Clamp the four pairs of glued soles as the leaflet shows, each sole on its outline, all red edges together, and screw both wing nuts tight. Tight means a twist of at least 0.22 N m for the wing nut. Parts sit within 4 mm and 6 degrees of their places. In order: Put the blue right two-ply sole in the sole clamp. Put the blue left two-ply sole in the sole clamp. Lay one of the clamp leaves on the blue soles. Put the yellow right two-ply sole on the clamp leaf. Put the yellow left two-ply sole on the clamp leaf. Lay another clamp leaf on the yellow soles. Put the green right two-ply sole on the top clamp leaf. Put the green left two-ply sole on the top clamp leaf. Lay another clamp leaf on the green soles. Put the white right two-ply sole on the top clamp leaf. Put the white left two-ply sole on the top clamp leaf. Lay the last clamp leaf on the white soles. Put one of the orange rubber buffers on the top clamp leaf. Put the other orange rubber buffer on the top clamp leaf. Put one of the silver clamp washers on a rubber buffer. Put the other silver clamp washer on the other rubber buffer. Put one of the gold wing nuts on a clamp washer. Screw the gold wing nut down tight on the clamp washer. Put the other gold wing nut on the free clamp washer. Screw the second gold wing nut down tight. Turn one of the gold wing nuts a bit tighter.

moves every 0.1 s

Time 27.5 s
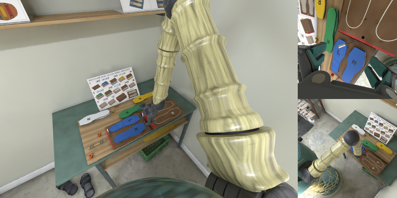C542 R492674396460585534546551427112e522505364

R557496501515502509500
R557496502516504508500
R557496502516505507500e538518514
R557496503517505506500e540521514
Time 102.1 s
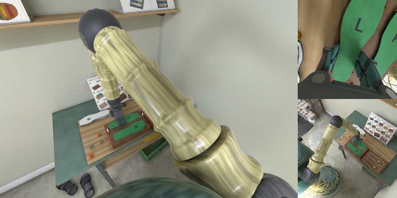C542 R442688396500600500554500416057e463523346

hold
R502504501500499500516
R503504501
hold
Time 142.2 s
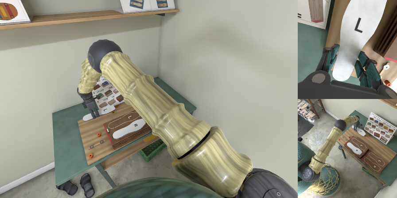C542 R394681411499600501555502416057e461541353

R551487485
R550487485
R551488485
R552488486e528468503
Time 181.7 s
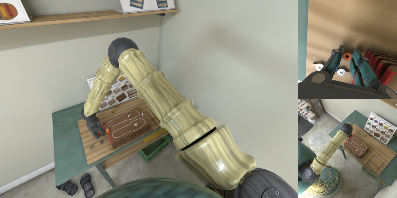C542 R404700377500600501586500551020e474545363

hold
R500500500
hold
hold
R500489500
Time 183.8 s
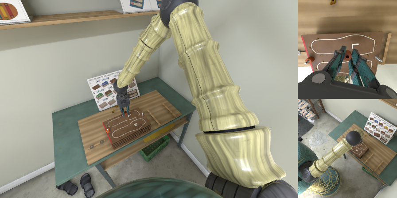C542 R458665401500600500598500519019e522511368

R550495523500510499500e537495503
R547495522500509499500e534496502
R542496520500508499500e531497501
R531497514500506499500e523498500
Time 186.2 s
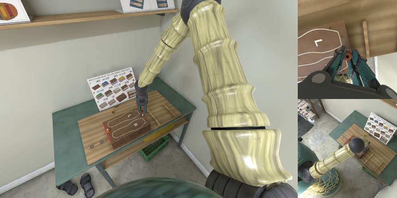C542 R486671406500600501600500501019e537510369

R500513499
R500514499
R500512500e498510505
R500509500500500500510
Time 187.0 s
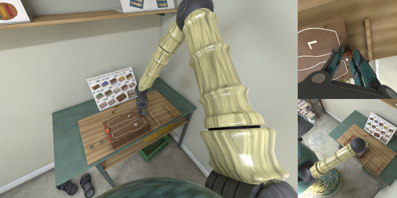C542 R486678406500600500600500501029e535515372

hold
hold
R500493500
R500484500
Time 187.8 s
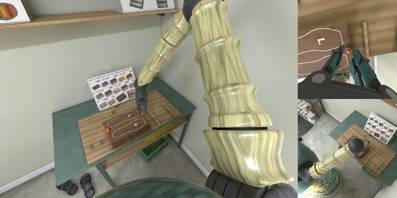C542 R484666405500600501600500505029e538507368

R469494482500480499500e490500499
R458500474500472499500e482505502
R453503470500468500500
R451502470500467500500
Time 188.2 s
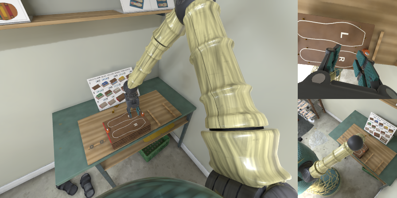C542 R468665396500600501590499543048e530509368

R452503470499467500500
R452503470499467501500e476513503
R451503470500467501500e475515503
R451503470500467501500e473515502
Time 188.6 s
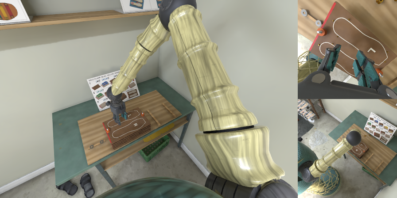C542 R446667383500600501558499581048e518514369

R451503469500467500500e472516501
R451503470500468501500e472517500
R452503470500468501500e471518499
R452503470500467501500e470518498
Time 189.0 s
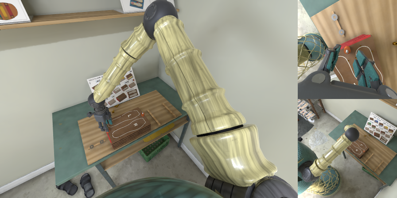C542 R425668370500600501512499599048e505521369

R452503470500467500500e469519497
R453504470500468500500e469522497
R457508474500472501500e472523497
R465514479500476501500
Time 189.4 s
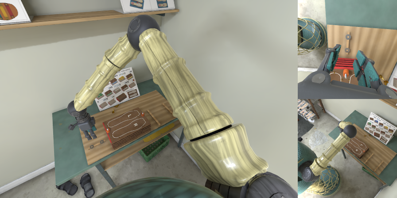C542 R404670358500600501465500594048e491530368

R476523485500483501500
R486530491500491501500
R494529496500496501500
R499522499e494517502
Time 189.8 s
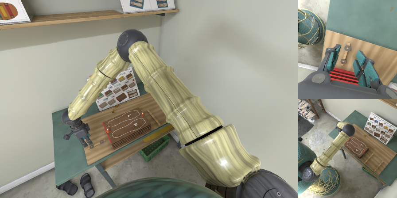C542 R397682354500600500449500586048e482540367

R501511500
hold
hold
hold
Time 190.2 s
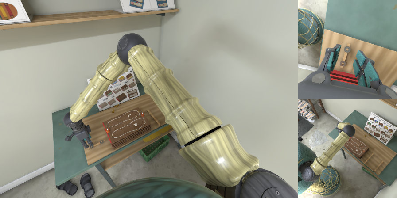C542 R397685354500600500449499586048e482543367

R500497500
R500493500500501500500
R502489501500507500500
R503489502500515500500
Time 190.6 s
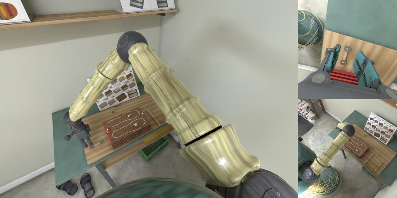C542 R397682354499600501453499588048e482540367

R505494503500529500500e499487495
R508499505499541499500e496487493
R510502506499548499500e492486490
R508502505500550500500e489484487
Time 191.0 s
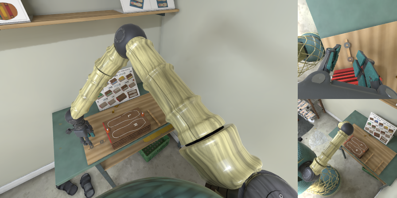C542 R400681356500600500507500600048e481534363

R508503505500550500500e488484486
R509503505500551500500e487485485
R510503506500551499500
R510503506500551499500
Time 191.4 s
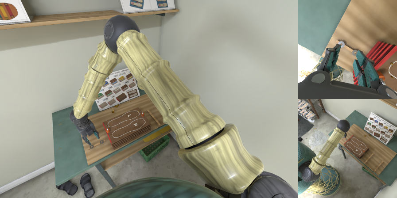C542 R404682358500600500575500566048e475527357

R509502506500550500500
R509502505500550500500e485489482
R509503506500551500500e486492484
R510503506500551500500
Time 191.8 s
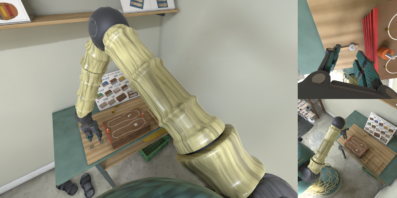C542 R408684361500600500600500495048e468522349

R509502506500548499500
R508502504500543499500
R506502503500532500500
R504501503500520500500
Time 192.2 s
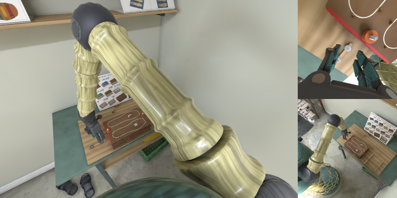C542 R412685363500600500577500436048e462519342

R502500502500509500500
hold
R500500499500500500500
hold
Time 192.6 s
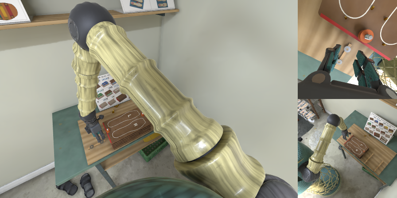C542 R412685363500600500571500430048e461519341

R499501498500500500490
R490507493
R480513487e485515494
R471519482e482522495
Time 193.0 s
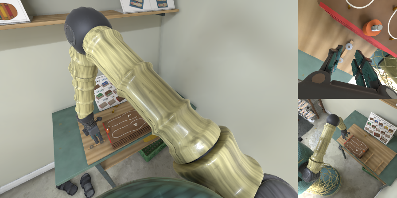C542 R408688360500600500571500430038e457522340

R468522481e484526499
R476523484e490527504
R487521491e495523506
R494517496e498518507
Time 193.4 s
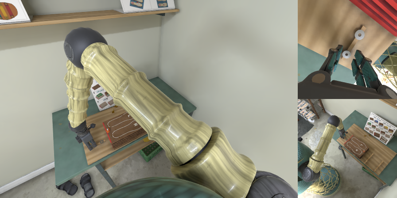C542 R398697354500600500571500430038e452533341

R498512499e499513506
R500507499
hold
hold
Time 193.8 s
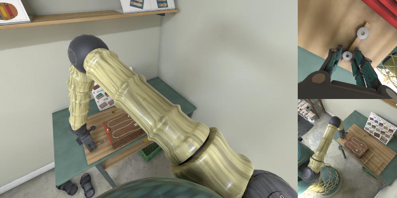C542 R397701354500600500571500430038e452537342

R500499500500500500483
R500500500
hold
hold
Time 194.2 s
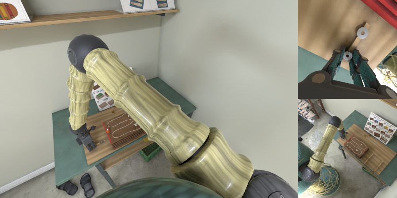C542 R397701354500600500571500429024e452537342

hold
R500500500500498500496
hold
hold
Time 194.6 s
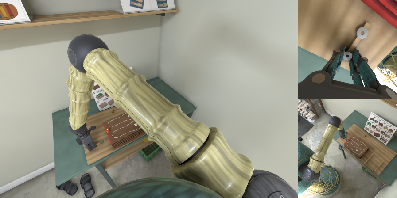C542 R397701354500600500570500429024e452537342

R501489500e508493505
R501475500e515483508
R501457500e520470506
R502449500500500500500e521463501
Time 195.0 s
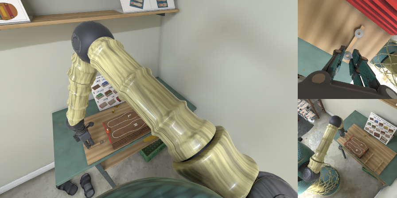C542 R397688354500600500572501430023e457529344

R507451504500502500500e523462500
R512458509499503499500
R522467515499505499500
R531476520499507500500
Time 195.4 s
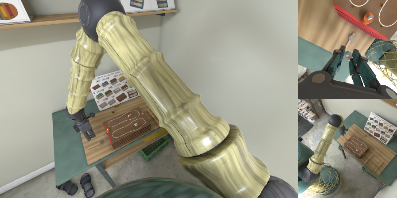C542 R405671359500600500567500426022e468514344

R539484526500509500500e532482513
R544490529500510500500
R545494529499510499500
R542495527500509499500
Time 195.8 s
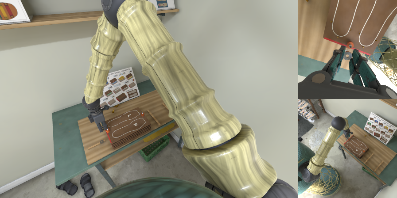C542 R423667370500600500556500417022e481507349

R531496520500507500500
R519497512500504500500
R509498506500502499500
hold
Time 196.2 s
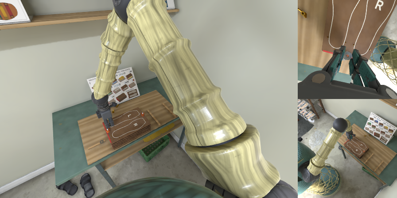C542 R431666375500600500551500414022e488504351

hold
hold
R500500500
hold
R498501499
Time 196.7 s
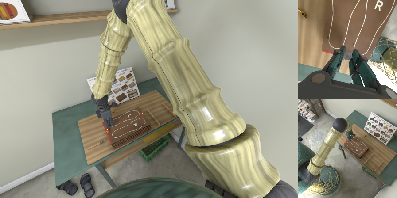C542 R431666375500600500551500414022e488504351

R496504497
R493507495
R491511492
R491512492
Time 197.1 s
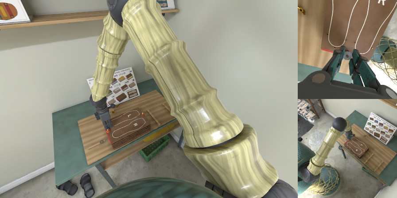C542 R428669373500600500551500414022e484507350

R494509495
R497506498
R499507499
R500506499
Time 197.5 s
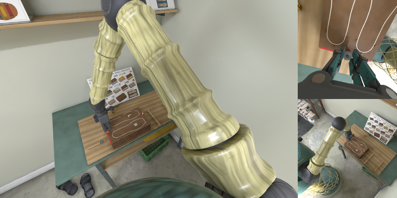C542 R426672372500600500551500414023e480509350

hold
hold
hold
hold
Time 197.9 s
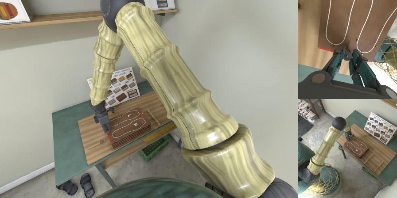C542 R427673372500600500551500414022e480510350

R501502501
R501504501
R501505501
R501504501500500500510
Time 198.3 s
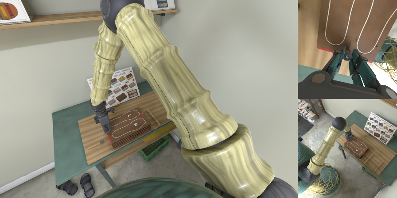C542 R427674372500600499551500414022e480511351

hold
hold
hold
R499500499
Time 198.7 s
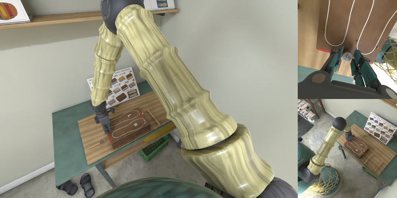C542 R427675372500600499551500414032e480511351

R499500499
hold
hold
R500494500
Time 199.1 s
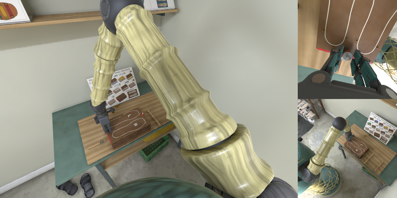C542 R427675372500600499551499414032e479511351

R500487500
R499481499
R498479497500500500516
R489486493e499492494
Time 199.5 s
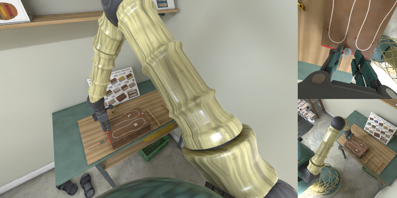C542 R426667371500600500551500414044e482506349

R478497488e488502493
R471510484e476512491
R470521483e470519491
R477529486e472524495
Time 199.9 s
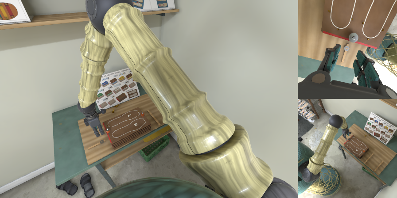C542 R414673365500600500551499414048e473510345

R486533491e476527499
R495531496e483524502
R498524499e489518502
R499513499e494510501
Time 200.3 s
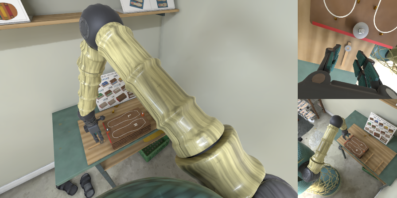C542 R411685363500600499551499414048e465520346

Re498503500
hold
hold
R501508500501500500490
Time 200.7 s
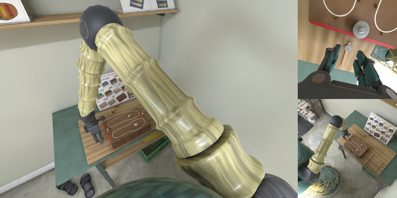C542 R411685363500600500551500414048e464521346

R502517500
R502524499
R502526500e493521505
R502523500
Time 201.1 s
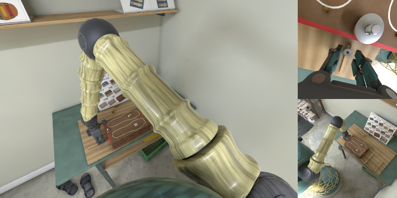C542 R412696363500600500551500414038e461528347

R501518500
R500512499
R500508499
R500504500
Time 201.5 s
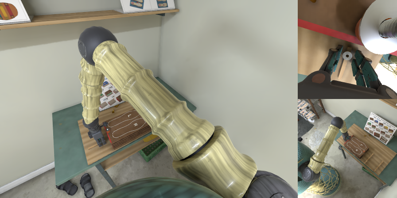C542 R412701363500600500551500414038e459533347

hold
hold
R500500499500500500482
hold
